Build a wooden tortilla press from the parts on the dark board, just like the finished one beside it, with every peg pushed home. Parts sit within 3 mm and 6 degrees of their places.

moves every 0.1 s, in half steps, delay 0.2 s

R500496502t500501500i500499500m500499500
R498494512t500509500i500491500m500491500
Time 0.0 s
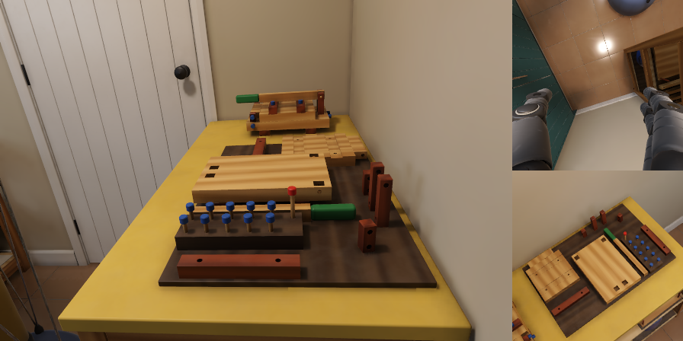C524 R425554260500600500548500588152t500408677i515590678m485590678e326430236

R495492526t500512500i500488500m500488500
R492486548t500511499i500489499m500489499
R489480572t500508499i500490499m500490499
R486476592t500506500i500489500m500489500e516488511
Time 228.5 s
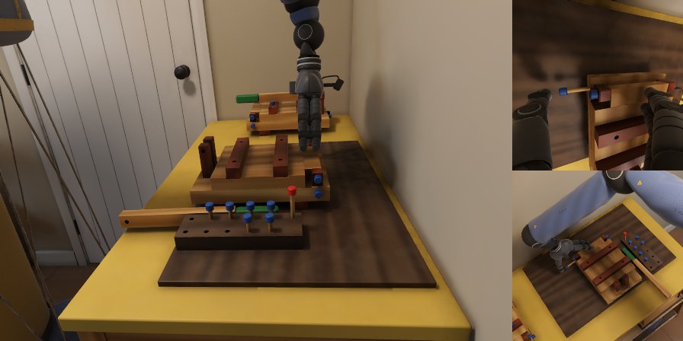C524 R528574456495595469487469406152t500408677i515590678m485590678e476425416

hold
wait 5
R495500497
R494506491499500498500
R495508489
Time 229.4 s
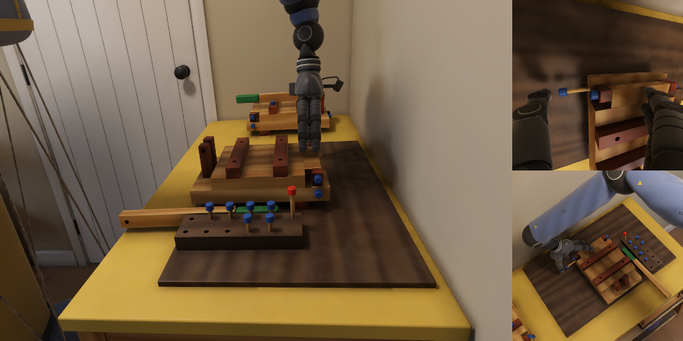C524 R528574456495595469487469406152t500408677i515590678m485590678e476426415

R496506491504500499500
R497506495506500498500
R497506495506500498500
hold
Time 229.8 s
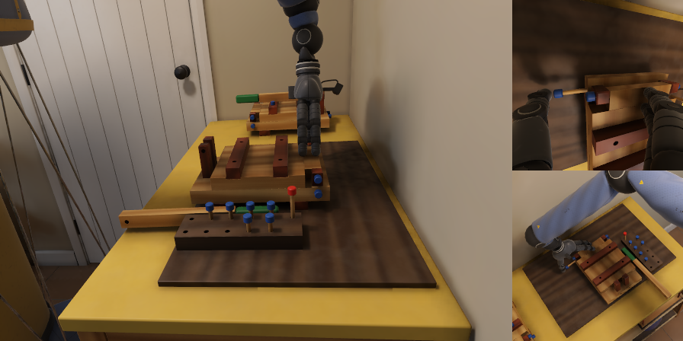C524 R527576453496596471486471405152t500408677i515590678m485591678e476426412

hold
Rm500498501
R498504501
Ri500497501m500497502
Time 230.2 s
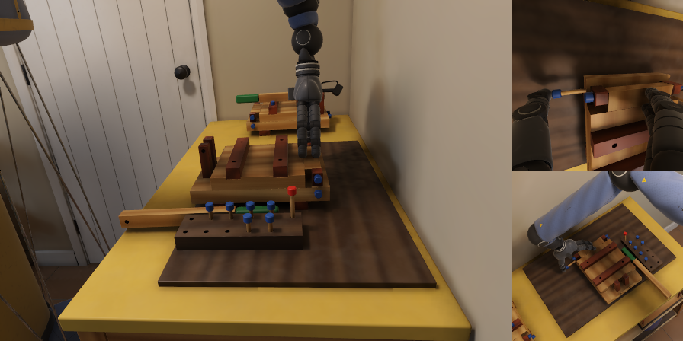C524 R527577453496596471486471405152t500408677i515592677m485592677e476426411

Rm500496502
Ri500496501
Ri500496502m500495502
Rt500504499i500493501m500492501
R498502499506502498500t500512500i500486501m500486501
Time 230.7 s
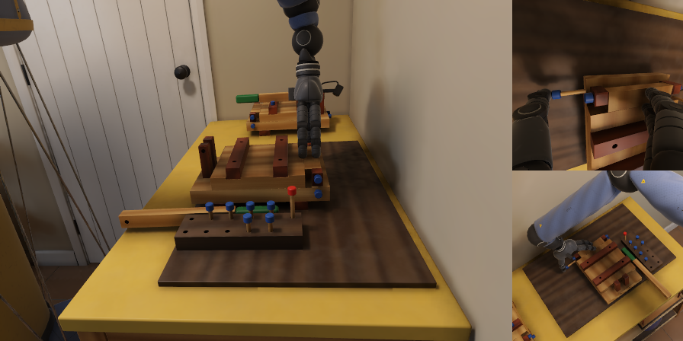C524 R527577453496596471486471405152t500408677i515592677m485592678e476427412

R497502495t500507500i500486501m500486501e498518469
R498504492506502498500t500498501i500485502m500485502e498524468
R497506490i500484502m500484502e499528473
R496506493504502501500i500484502m500484502
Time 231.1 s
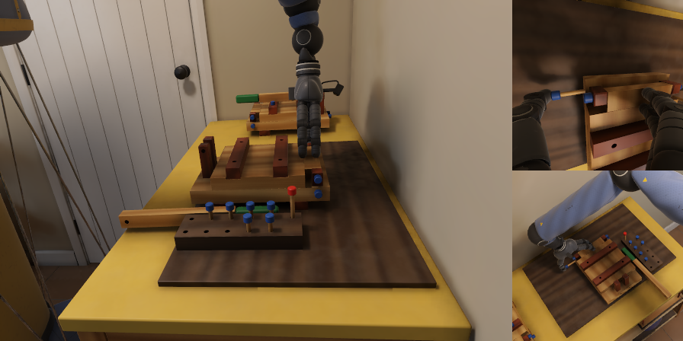C524 R527576452496596472485471405152t500407675i515583677m485584676e476428409

R497508495504502501500i500484501m500484501
R497508497502502499500i500484502m500483502
R497508497t500511504i500492503m500492503
R497508495t500520508i500487504m500487504
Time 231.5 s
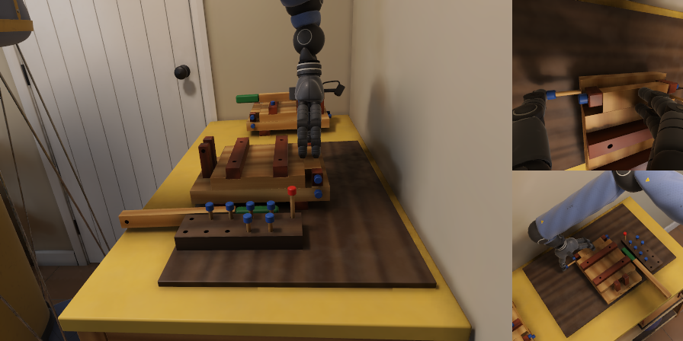C524 R527576451496595470484470406152t500402674i515577676m485578676e476429409

R496508491502502499500t500530509i500479504m500479504
R495508489t500532510i500476504m500476504
R495510489502500500500t500529508i500477503m500477503
R496512491502500499500t500524505i500478502
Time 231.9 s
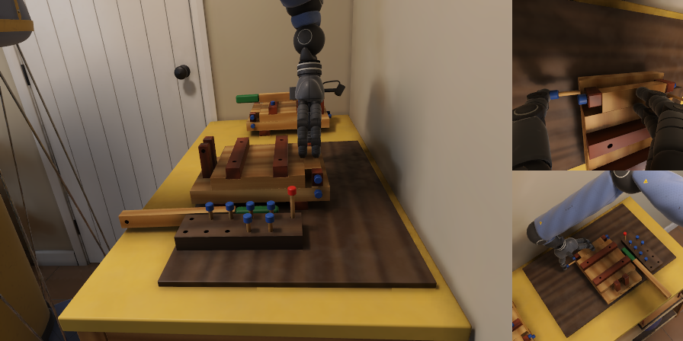C524 R527576450495595469483468407138t500414679i515574678m485574678e476429410

R496512491502502499500t500521504m500480502
R496512491502502499500t500520502i500480501m500480501
R496512491502502499500t500520501i500479501m500479501
R496512491t500520499i500478500m500478500
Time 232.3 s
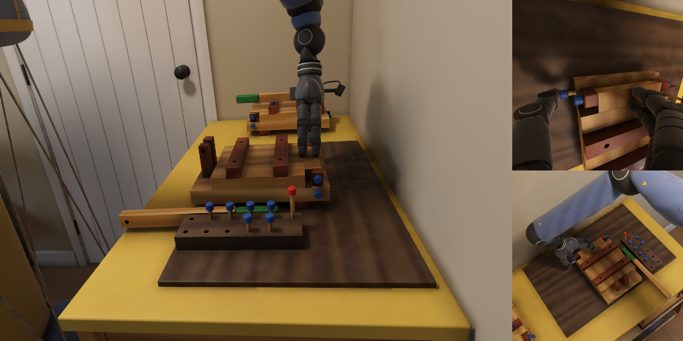C524 R527576448494594465483465408120t500426681i515568678m485568679e476430412

R496512491504502499500t500521499i500477500m500477500
R496512493504502499500t500519499i500478500m500478500
R495512495504500499500t500518499i500477500m500477500
R496512501504500499500t500519499i500477499m500476499
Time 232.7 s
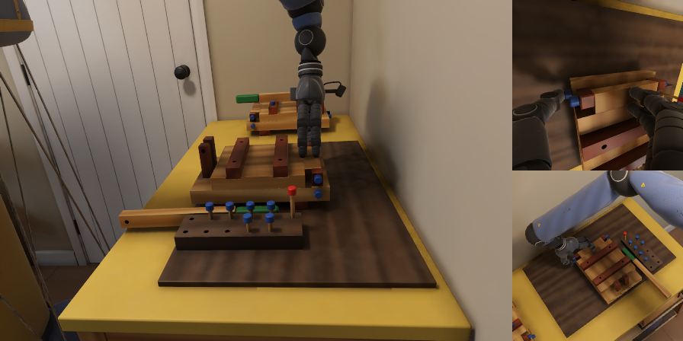C524 R527575447494593464482463409110t500431679i515564678m485564678e476430413

R496510507504500499500t500520499i500476499
R498504515502502499500t500503498i500503501m500503501e500506523
R496496517498502501500t500500498i500507501m500506501e496500532
R496494517498500501500t500498498i500508500m500508500e498504532
